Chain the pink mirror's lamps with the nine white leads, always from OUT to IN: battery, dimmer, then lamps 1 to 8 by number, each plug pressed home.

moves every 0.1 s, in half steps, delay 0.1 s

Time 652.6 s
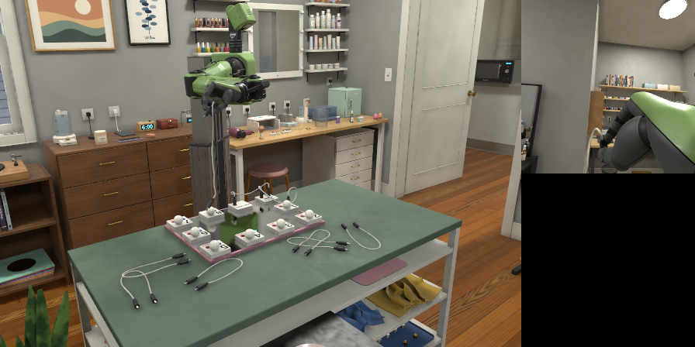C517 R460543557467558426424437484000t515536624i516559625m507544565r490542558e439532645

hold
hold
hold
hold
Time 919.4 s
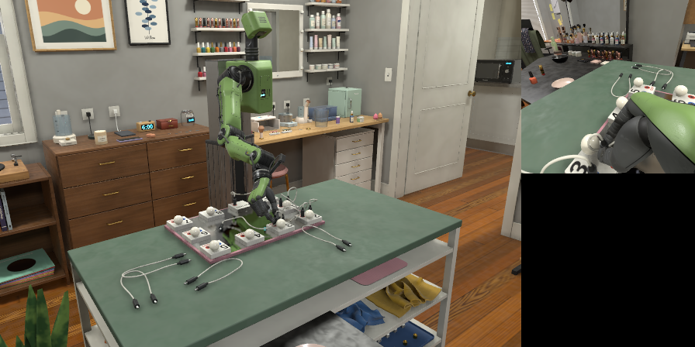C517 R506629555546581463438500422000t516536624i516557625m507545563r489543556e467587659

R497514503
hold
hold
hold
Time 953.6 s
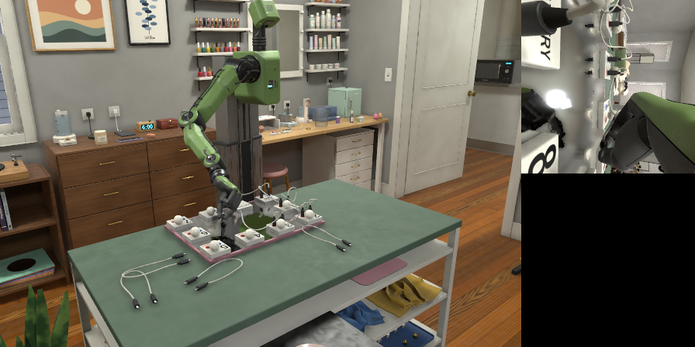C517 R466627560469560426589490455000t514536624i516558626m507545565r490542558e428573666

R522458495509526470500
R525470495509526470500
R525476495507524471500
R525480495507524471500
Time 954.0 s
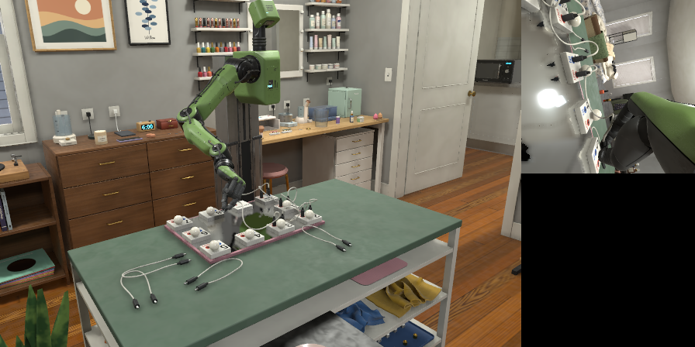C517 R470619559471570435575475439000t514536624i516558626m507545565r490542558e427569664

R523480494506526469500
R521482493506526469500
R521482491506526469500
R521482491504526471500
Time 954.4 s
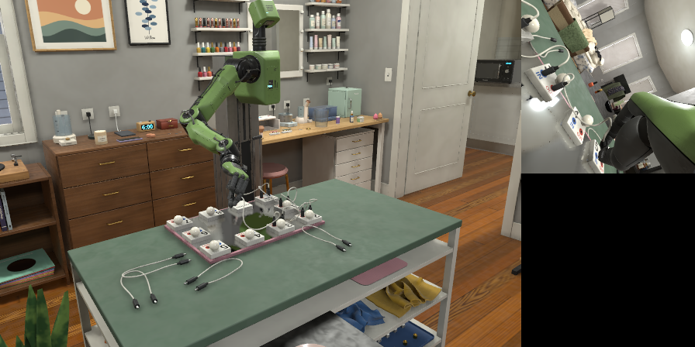C517 R475616559476579443556464426000t514536624i516558626m507545565r490542558e430570663

R518480490504526471500
R518480490504526471500
R517480489504528471500
R517480489504528471500
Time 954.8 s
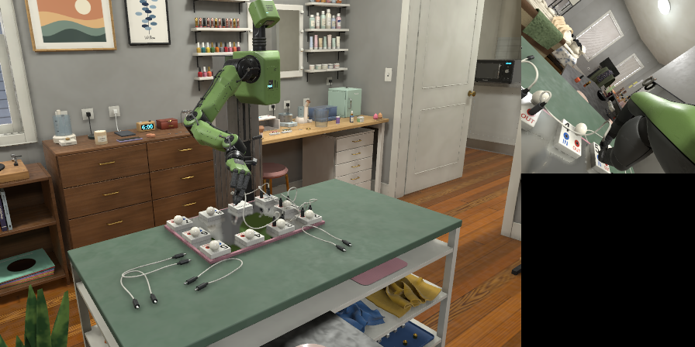C517 R479613557484585450533457416000t514536624i516558626m507545565r490542558e434572661

R515480487504526471500
R515480487504526471500
R515482487504526471500
R517482489504526471500
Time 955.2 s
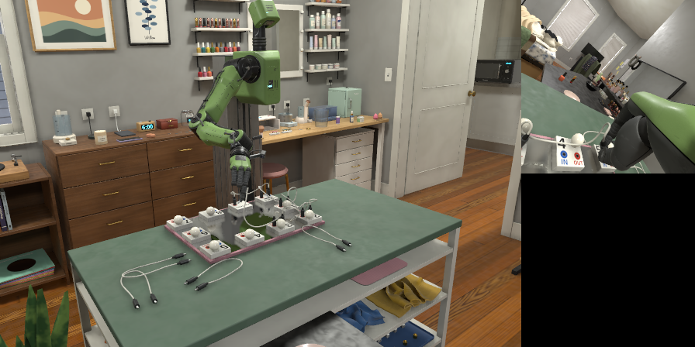C517 R482609554494589455506456411001t514536624i516558626m507545565r490542558e440574659

R515484487504526471500
R515484487504526471500
R514488489504528471500
R512492490507528471500
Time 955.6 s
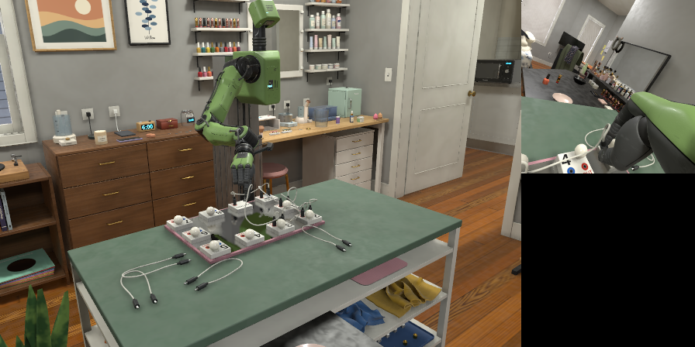C517 R486606552505591458481460410001t514536624i516558626m507545565r490542558e446575657

R514496491507528471500
R516498492507526471500
R516498492505526472500
R515500493507526474500
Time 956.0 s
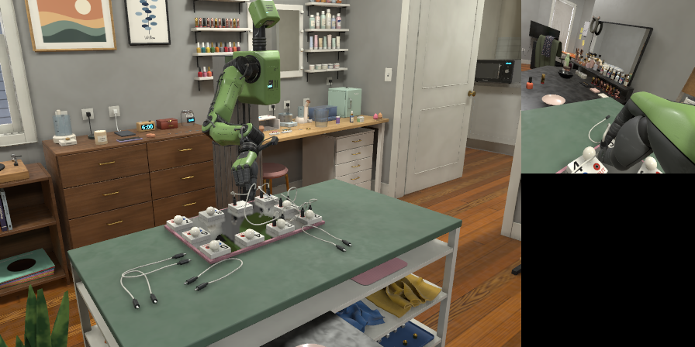C517 R490606550517590461456471415000t514536624i516558626m507545565r490542558e453575654

R515500493508528472500
R518500493508528472500
R518502493508528472500
R516502492507528474500
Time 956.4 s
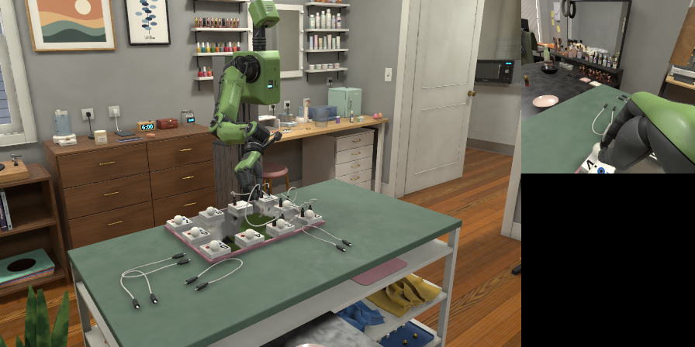C517 R494606548527588461436486424001t514536624i516558626m507545565r490542558e461574652

R518502493507528474500
R519500495507530474500
R519500492508528475500
R520506483507518481500
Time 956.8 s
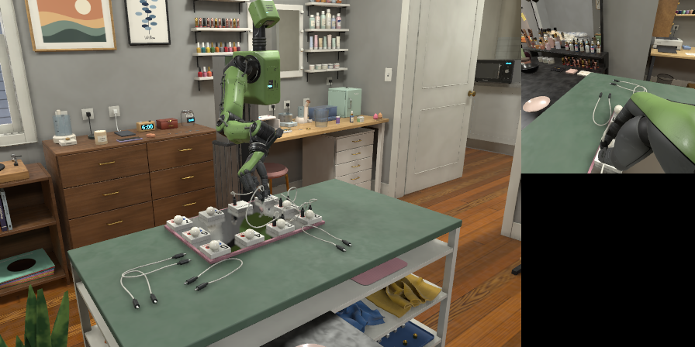C517 R498606547536584459421504439000t514536624i516558626m507545565r490542558e468572650

R521512472505506488500
R524518467502492493500
R525518464499484498500t502509498i502490497
R517520468497480500500t502510497i502489496m500500499
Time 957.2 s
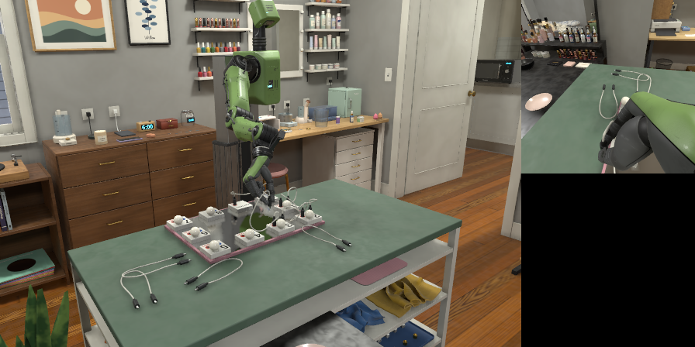C517 R503609541542582462421513440000t514536624i516558626m507545565r490542558e477566646

R507520471493482501500t502512497i502488496r500501499
R483522473489488499500t502513496i502486495m500500498
R461520478487496497500t502514495i502485495
R448516497497510500500t502515495r500500499
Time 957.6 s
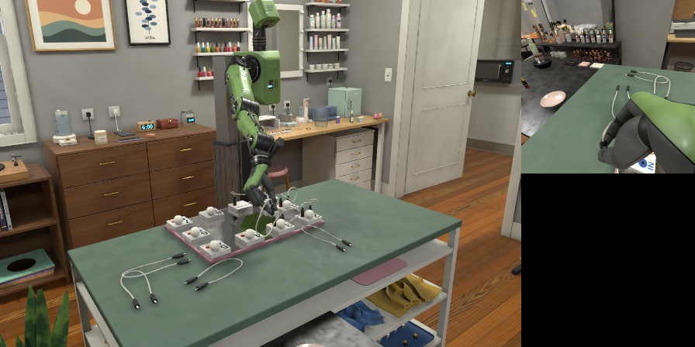C517 R502613535547580462428510432000t514536625i516558626m507545564r490543557e483557642

R449514517508522501500t501512496i502487495
R455510530511528501500t501508498i501490497
R460506536507526502500t501507498i501492497m500500501r500500501
R470504536504520502500t501509498i501490497
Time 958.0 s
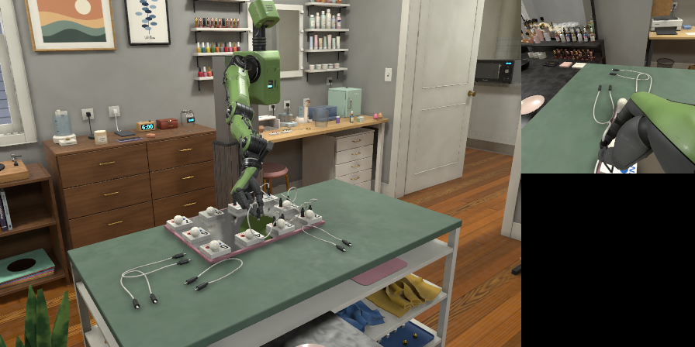C517 R492616538541581459419513443000t514536625i516558626m507545563r490543556e478562643

R479504528501516502500t502510497i502489496
R489500515t502512496i502488496m500500499r500500499
Rt501507498i501492498
Rm500500501r500499501
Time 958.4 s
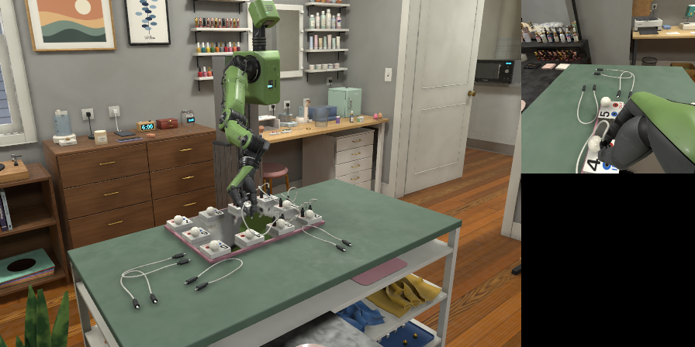C517 R488616543537582456414512451000t515536625i516558626m507545564r490543557e470569647

hold
R501504502500498500500
R501522502495488504500
R501542502491476508500
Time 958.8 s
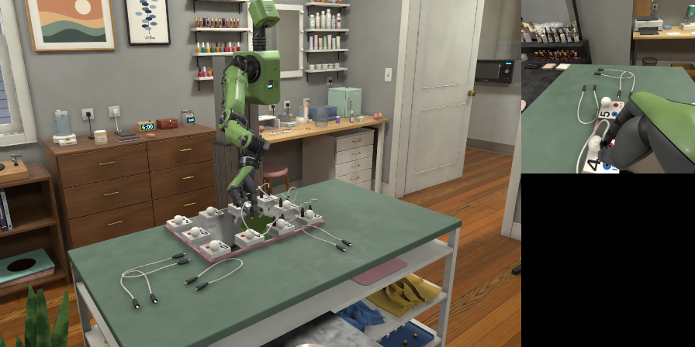C517 R488617543537582456414512450000t514536625i516558626m507545565r490542558e470569647

R500548500492478506500t501508498i502491497m500500501r500500501
R500540500497486503500t501507498
R502528499
R500520500500496500500t501508498
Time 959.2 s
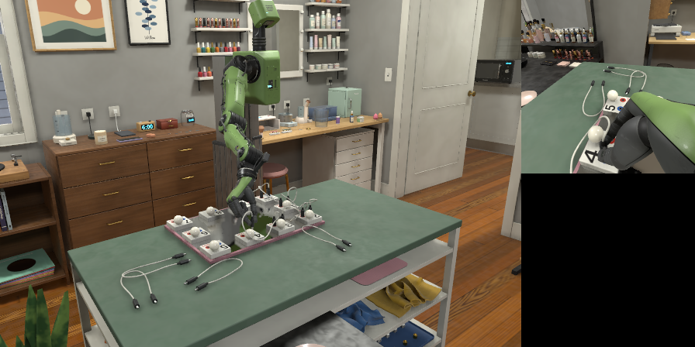C517 R488626543539582458421507439001t514536625i516558626m507545566r490542559e470572649

hold
hold
hold
R501500502
R500500500
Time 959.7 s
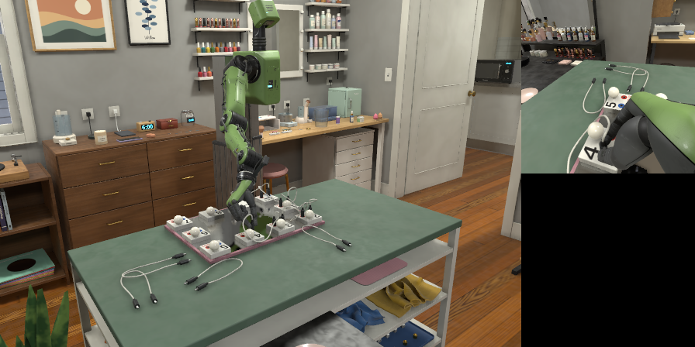C517 R488628543540582458422507438001t514536625i517558626m507545566r490542559e471571649

R499498498506506498500
R497496497509512495500
R499496498509510495500i500493498
hold
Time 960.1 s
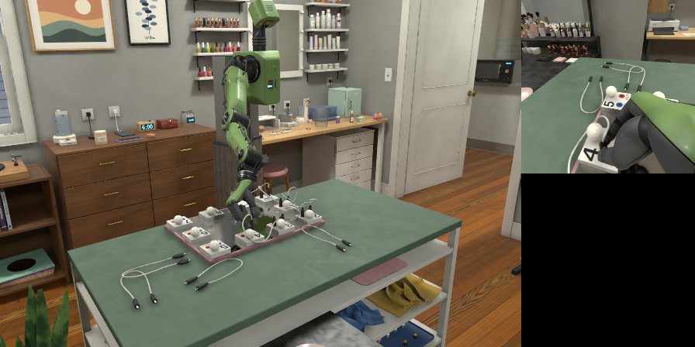C517 R488628542539583460419511442001t514536625i516558626m507545566r490542559e473569647

hold
R498498501500500500500
Rt501507498i501492497m499499501
hold
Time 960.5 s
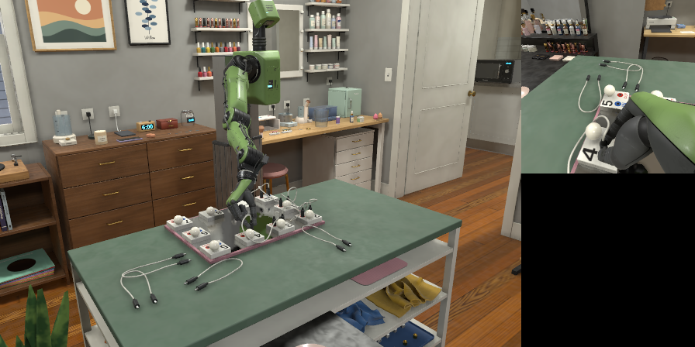C517 R488628543539583460418512444000t515536625i516558626m507545566r490542559e474568647

hold
R502500499r500500501
hold
R500502500
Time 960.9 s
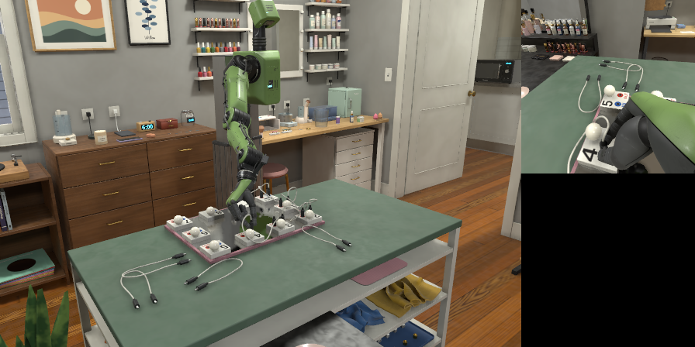C517 R488628542539583460418512443000t514536625i516558626m506544567r490542559e474568647

R498504501
R500506500500498500500
hold
hold
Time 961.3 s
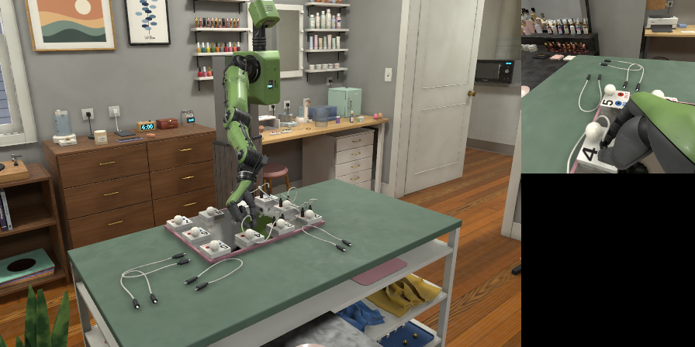C517 R488628542540583461419512443000t515536625i516558626m506544567r490542560e475567646

hold
R498500501
R500502503
R500504503i501492498r500500499
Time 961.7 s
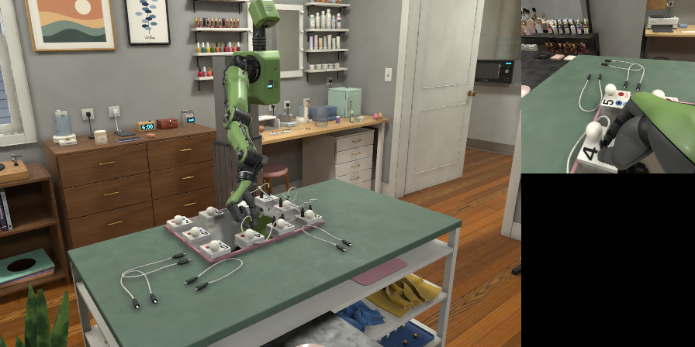C517 R488629542540583461419512443000t515536625i516558626m506544567r490542560e475567646

R501506502
hold
R500504500t501509497i502490497m500500499
Rt501510497i502489497m500501498r500500499
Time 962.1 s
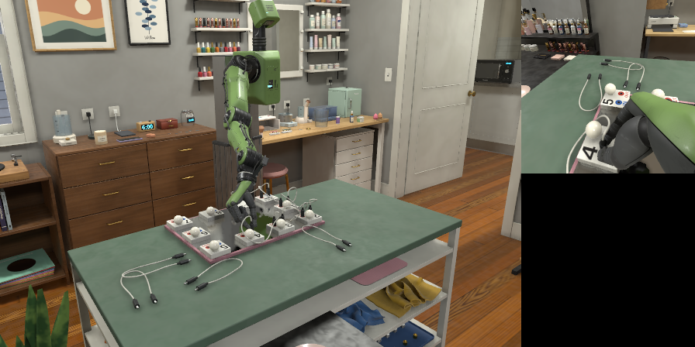C517 R488629542540583461419512443000t515536625i516558626m506544567r490542559e475567646

Rt501512496i502488496r500501498
Rt501515495i502485494m500501498
R501504502t501517494i502483493m500500498r500501498
R501506502500498500500
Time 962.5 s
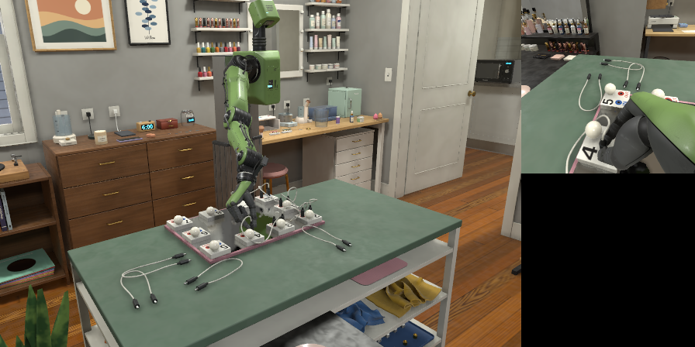C517 R488629542540583461419512443000t515536625i516557626m506545564r490543557e475567646

R501508502i503484494
R501508502
R501508502
hold
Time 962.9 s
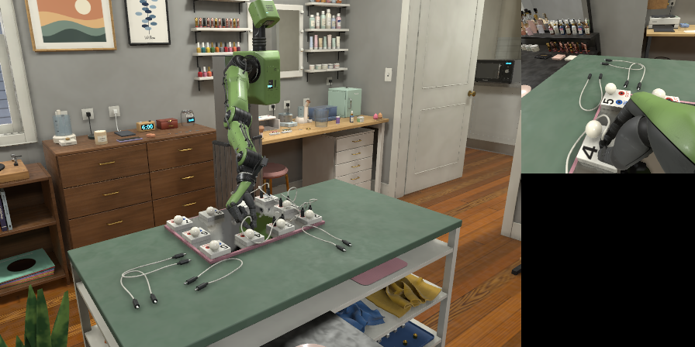C517 R488629542540583461419512442000t515536625i516557626m506545563r490543556e475567646

hold
R500508503
R500510503501498502500
hold
hold
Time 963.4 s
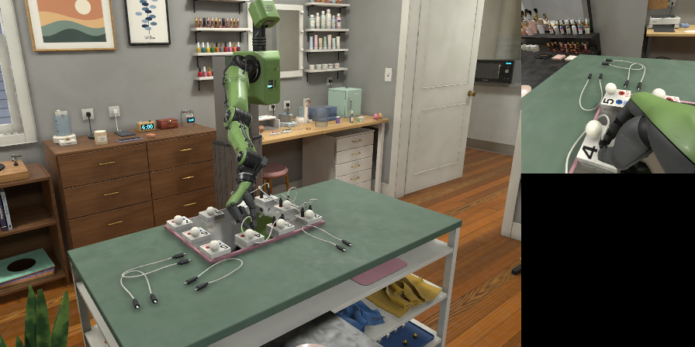C517 R488630542540583461420511441000t515536625i517557626m506545563r490543556e475567646

R501506502
R501502502t501512496i501487496
Rt500504499i500496499
Rt500499500i500501500
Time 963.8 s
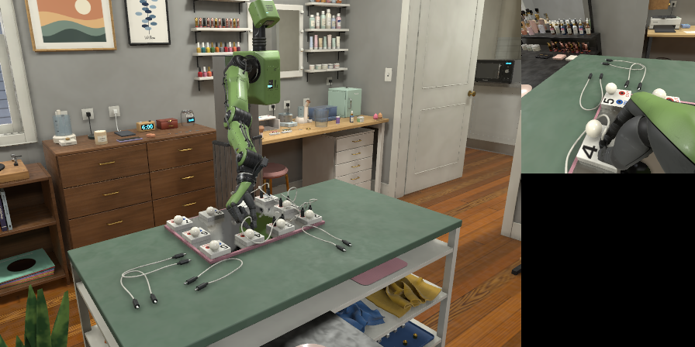C517 R488630542540583461420511441000t515536625i516557626m506545563r490543556e475567646

Rt500498500i500502500
Rt500497500i500503500
Rt500496500i500504500
Rt500495500i499505499m500500502r500498504
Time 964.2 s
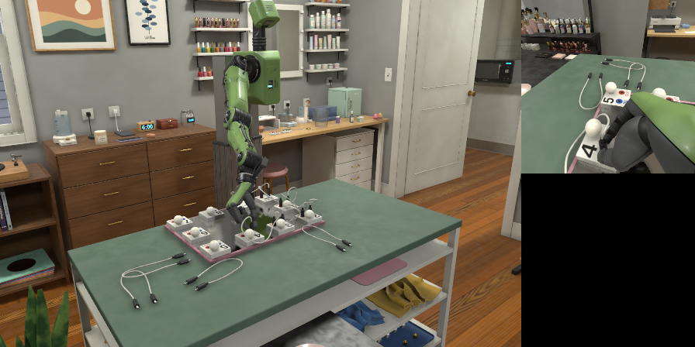C517 R488630543540583461420511441003t515534625i516560626m506545563r490543556e475567646

R500498500m500499507r500499505
Rm500499505r500499505
Rr500499505
R500498500500502500500i500499500m500499504r500499505
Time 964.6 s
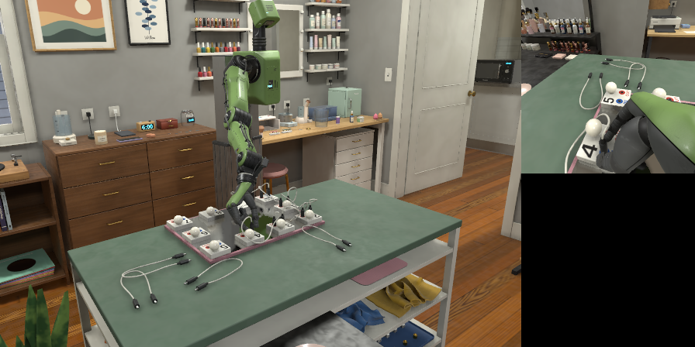C517 R488630543540583461420511441010t514529625i515565625m506544568r490542561e475567646

R502492499r500499504
R502488496
Rm500500502
Rm500501502
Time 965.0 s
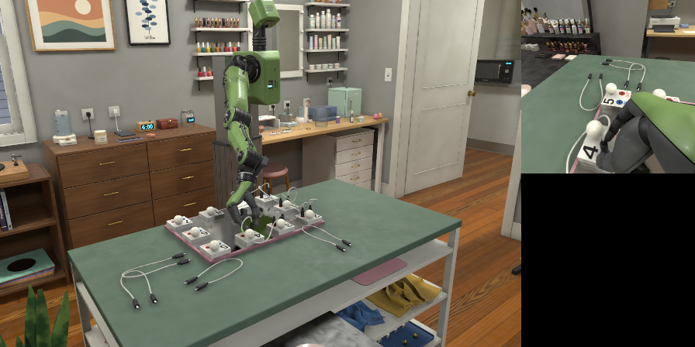C517 R488629542540583461419511442009t514529625i515565626m506542572r490540566e475567646

hold
hold
R501500502500500500500t501504499i500497499
Rt501509498i501492498m500500499r500500498
R501502502t500505500i500496500m500500501r500500501
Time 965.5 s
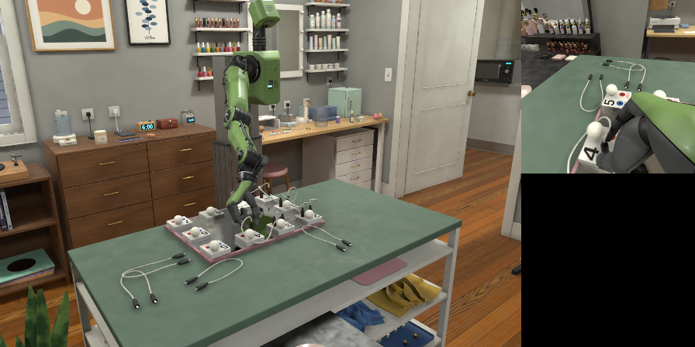C517 R488628542540583461419511442009t515530624i515564625m506543574r490540566e475567646

Rr500500501
Rt500501500m500500501r500500501
Rt501508497i501492497m500500498r500500498
Rt502515494i503485494m500500497r500500497
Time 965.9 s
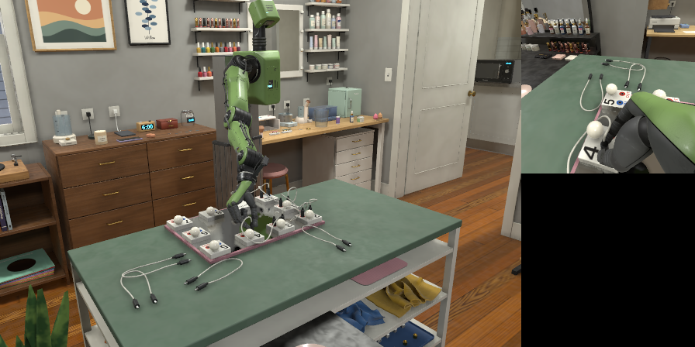C517 R488629542540583461419511442002t515535624i516560625m506543575r490540566e475567646

Rt502516494i503484494m500500497r500500497
Rt502517494i503484494m500500497r500500497
Rm500500497r500500497
Rm500500497r500500497
